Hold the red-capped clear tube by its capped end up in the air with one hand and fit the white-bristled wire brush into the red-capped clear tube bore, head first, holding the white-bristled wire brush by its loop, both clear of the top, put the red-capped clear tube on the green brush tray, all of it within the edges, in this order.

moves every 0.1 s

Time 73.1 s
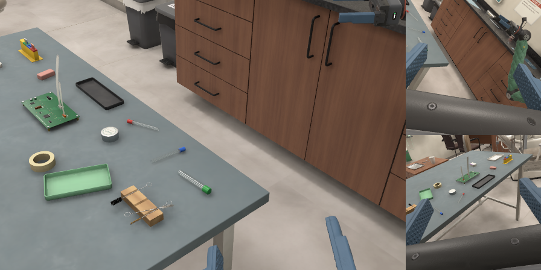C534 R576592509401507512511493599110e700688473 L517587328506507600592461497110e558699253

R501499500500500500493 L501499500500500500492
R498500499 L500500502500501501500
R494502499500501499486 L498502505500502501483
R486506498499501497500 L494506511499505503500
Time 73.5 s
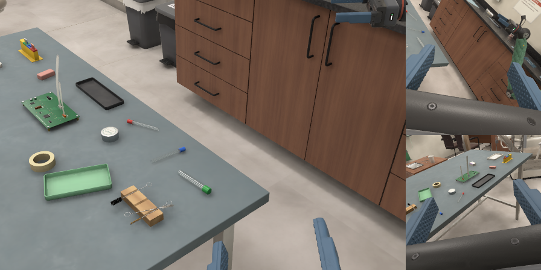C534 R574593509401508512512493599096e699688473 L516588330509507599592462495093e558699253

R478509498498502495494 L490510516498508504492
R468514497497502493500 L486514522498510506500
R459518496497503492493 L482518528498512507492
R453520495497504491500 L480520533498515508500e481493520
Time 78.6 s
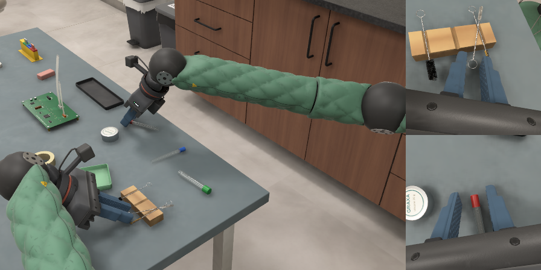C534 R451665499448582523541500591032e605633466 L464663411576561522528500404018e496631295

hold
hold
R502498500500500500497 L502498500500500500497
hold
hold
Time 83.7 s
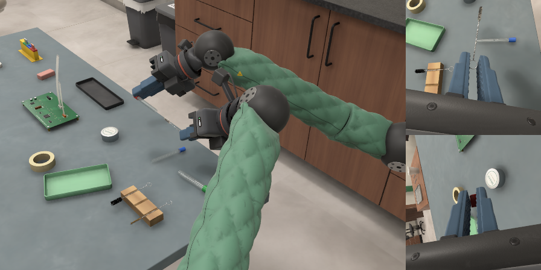C534 R460637484417555506553576538010e619659464 L491635441437560550577539550011e497633293

R503495497496503503500 L496498513
R503496498498502502500 L495499512500498501500
R502497499 L495498508
L497498506500499500500
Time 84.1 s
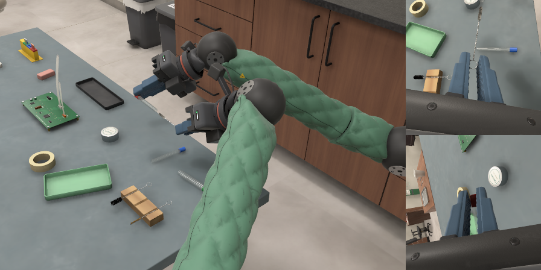C534 R460637484416553507552578535010e620661462 L488635445435559548575540552011e497634300

hold
R502498500 L501499501
hold
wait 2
L501498501
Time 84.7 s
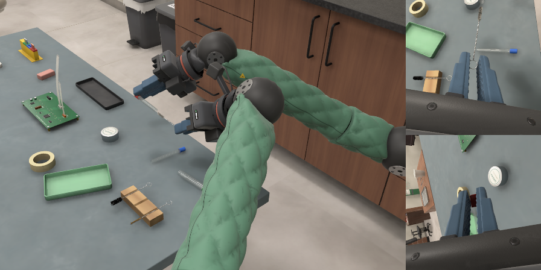C534 R461637484416553507552578535010e620661462 L488636445435559547575540553011e498634300

L500498503500501500500
L499498504
L499498504
L499498503
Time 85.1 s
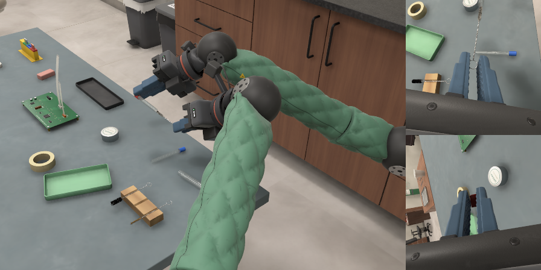C534 R460637484416553507552578535010e620661462 L487636447435559548575540552011e498633301

L499498503
L499498503
L499498503
L499498504
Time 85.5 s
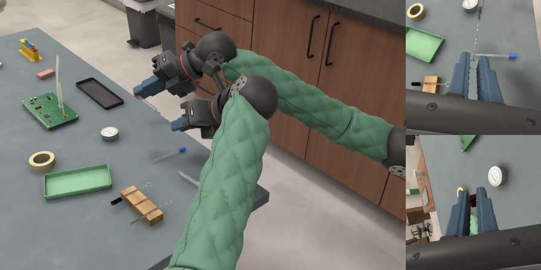C534 R460637484416553507552578535010e620661462 L486636448435559548575540552011e498633302

L499498504
L499499504
L499499503
R501498500 L500498502
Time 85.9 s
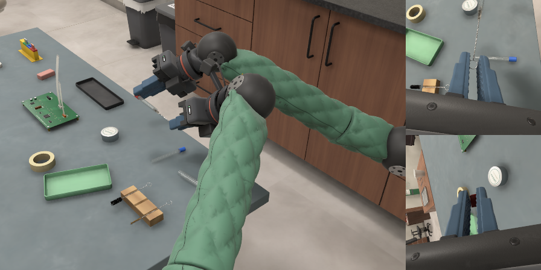C534 R461637484416553507552578535010e620661462 L485636450435559548575540552011e498633303

hold
hold
hold
L500498502
L498499505
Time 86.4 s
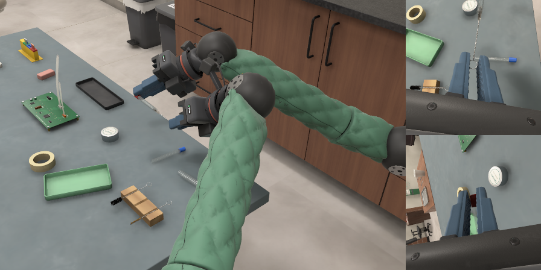C534 R460637484416553507552578535010e620661462 L484636450435559548575540552011e498633304

L495499509
L493499513
L491498515
L490499515
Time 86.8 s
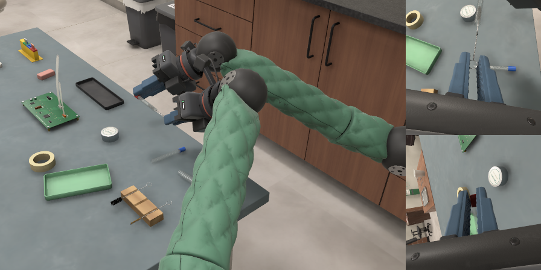C534 R460637484416553507552578535010e620661462 L481636455435559548575540552011e498633308

L490499515
L491499515
L492499514
L492499512
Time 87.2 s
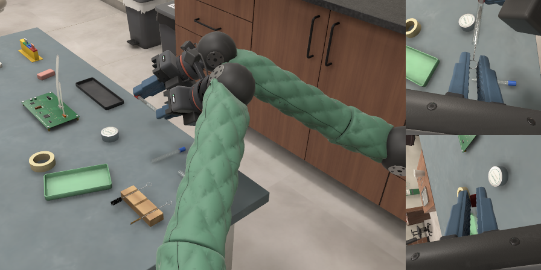C534 R460637484416553507552578535010e620661462 L476636461435559548575540552011e499632313

L495498510
L497498507
L499498504
L499498502
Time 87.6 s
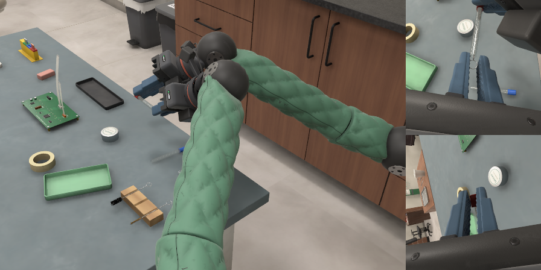C534 R460637484416553507552578535010e620661462 L474636464435559548575540552011e499632316

hold
hold
hold
L502498500500500501513
hold
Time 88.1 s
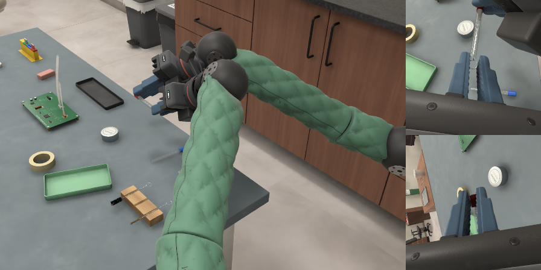C534 R460637484416553507552578535010e620661462 L474636465435559548575541552011e499632316

hold
hold
hold
hold
L502497499
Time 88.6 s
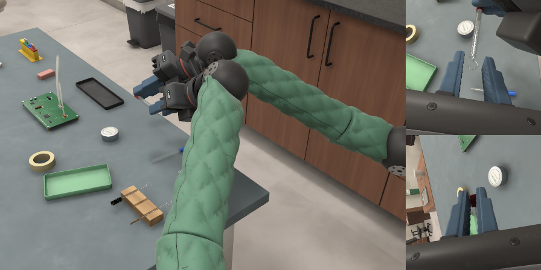C534 R460637484416553507552578535010e620661462 L474636465435559548575541552024e499632316

L504495498
L508491495500500500507
L511486492
R500498498501499500500 L513480487500500500518e497493495
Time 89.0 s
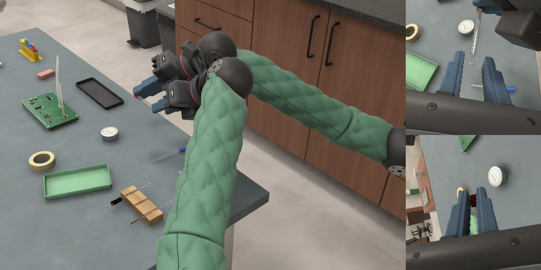C534 R460637484416553507552578535010e620661462 L476633463435559548575541552024e499631315

R497499494502497499500 L516474482
R493500489505493498500 L516470477500500500529
R488502484508490497500 L514467472
R483503478511487496500 L512464469500500500540
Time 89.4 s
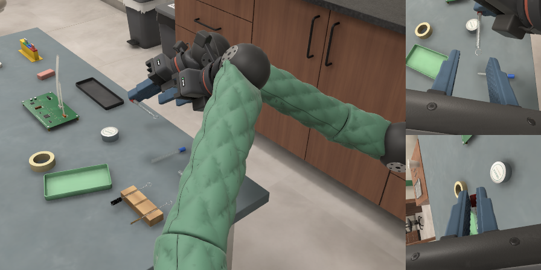C534 R457638479417555503551574545010e618657463 L482622453435559548575540552045e496626308

R480504473514484495500 L511463467
R478504470516482495500e474476492 L511463465500500500511
R476505469516481494500e471473489 L511462464
R475505468516481493500e469470486 L511462465499500500505
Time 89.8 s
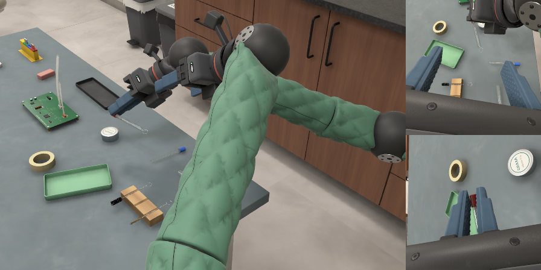C534 R448640469421561496543560568010e609648461 L486609440435558549575540552075e493620298

R476504469517481494500 L511463467
R476505468517480494500 L510466470
R477505469517480494500 L509472475
R476504469516481494500 L506479482
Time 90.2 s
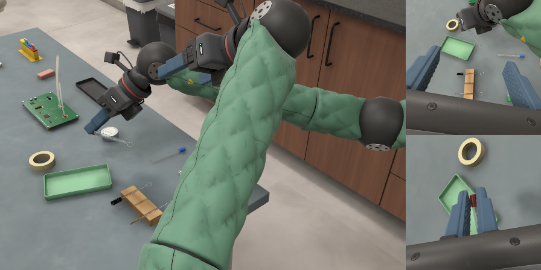C534 R436644454430570491522534592010e598636455 L490593426435559548575541552080e491614291

R476505469517481493500 L505485487
R478506471516482494500 L504491493
R481508474514483495500
R485511478512486496500
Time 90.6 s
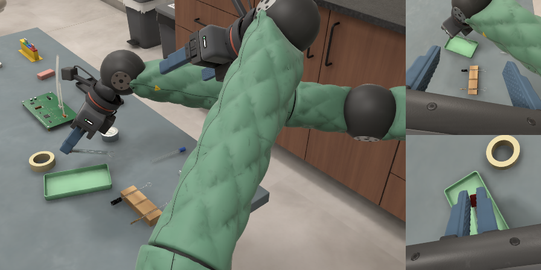C534 R425647441439579490497511599010e585622443 L491590422435559548575541552080e491612289

R489513483509490497500
R494516489506493498500
R498515494504496499500
R501513498502498499500
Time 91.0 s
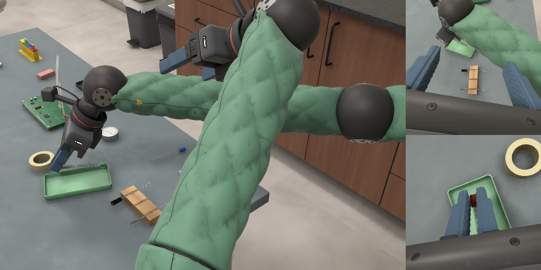C534 R421654436443582491486501599010e580618435 L491590422435559548575541552080e491612290

R502509498
R503504499
hold
hold
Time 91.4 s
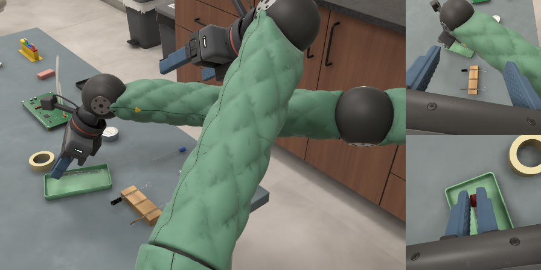C534 R421658436444582491485500599010e580618433 L491590422435559548575541552080e491612289

hold
R503499500
R503503500
R503507500 L501498500
R503509500
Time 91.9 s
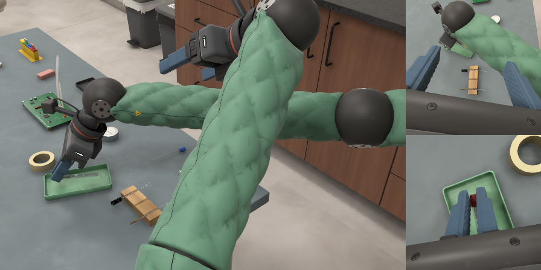C534 R421661436444582491485500599010e580619433 L491590422435559548575541552080e491612289

R504508500
R504505500
R503502500
R503500500
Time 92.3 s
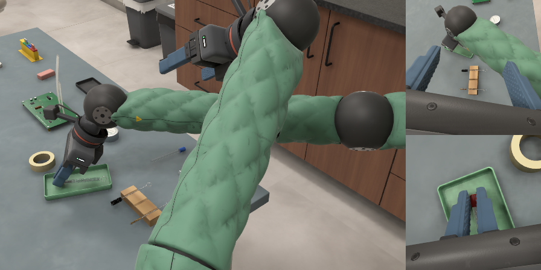C534 R421664436444582491485500599010e580620432 L491590422435559548575541552080e491612289

L502498500
hold
hold
hold
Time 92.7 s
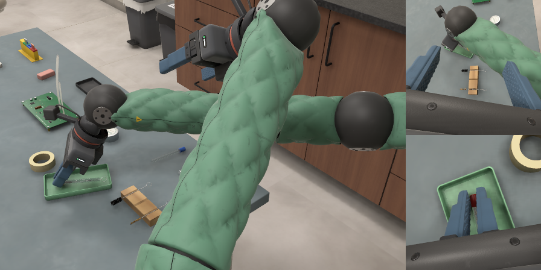C534 R421664436444582491485500599010e580620432 L491590422435559548575541552080e491612289

R503497499500501500509
hold
hold
hold
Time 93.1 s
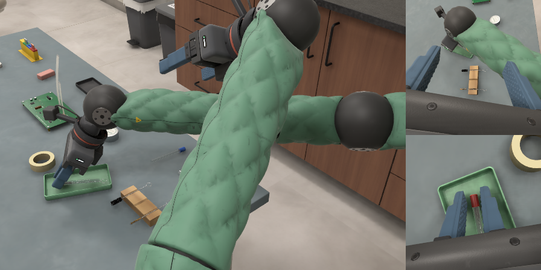C534 R421664436444582492486500599019e580620432 L491590422435559548575541552080e491612289

R504495500
R504492500
R506485501
R508477501
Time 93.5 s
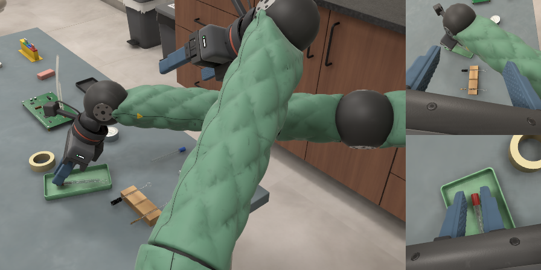C534 R421662436444582492486500599019e580620434 L491590422435559548575541552080e491612289

R512469502500500501540e499497503
R516461502500500501540
R519460502500500500540
R520461502500500500540
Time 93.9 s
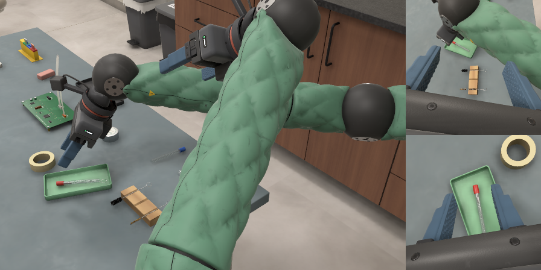C534 R428646437443582493486500599055e584621442 L491590422435559548575541552080e491611289

R518468502500500500536
R513478502
R508487501
hold
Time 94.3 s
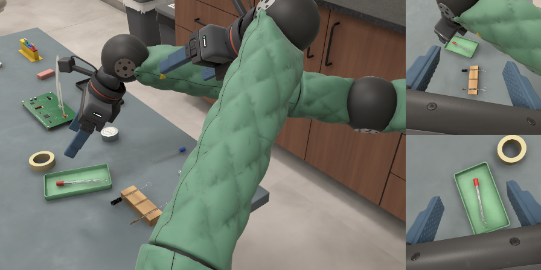C534 R432638438443582493486500599080e588621448 L491590422435559548575541552080e491612289

hold
R502498500
hold
hold
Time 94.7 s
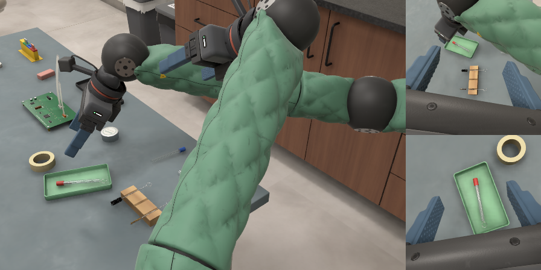C534 R432638438443582492486500599080e588621449 L491590422435559548575541552080e491612289

hold
hold
hold
hold
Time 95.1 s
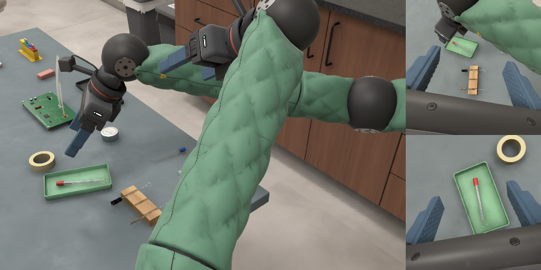C534 R432638438443582492486500599080e588621449 L491590422435559548575541552080e491612289

done
